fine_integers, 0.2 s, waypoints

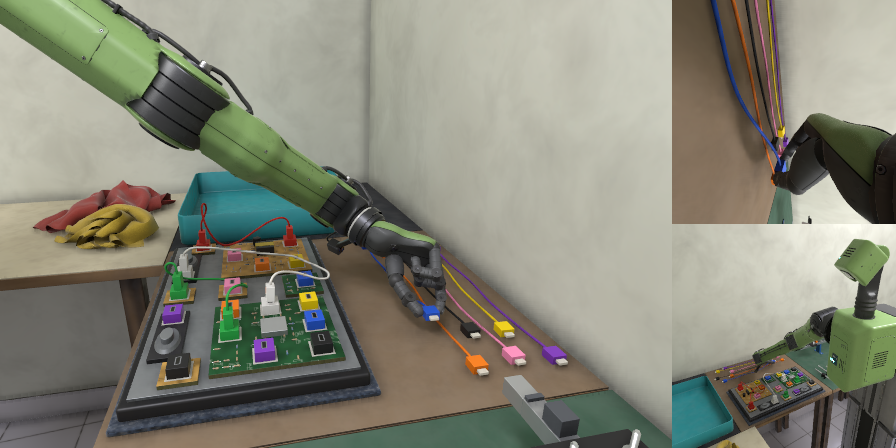R 77 -752 39, -79 -14 -59, 14 -99 4, 6, tips 14 32 124, 15 63 126, 7 45 63, -10 42 56. Base. Camera -488 -603 359, 95 -3 -32, -4 -100 -1
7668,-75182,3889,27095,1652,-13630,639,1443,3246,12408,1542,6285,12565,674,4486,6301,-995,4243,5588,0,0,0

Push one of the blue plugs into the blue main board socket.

7643,-75192,4030,27108,1551,-13672,0,1556,4027,12208,1679,5314,12291,674,4530,6264,-992,4244,5581,-8,0,3
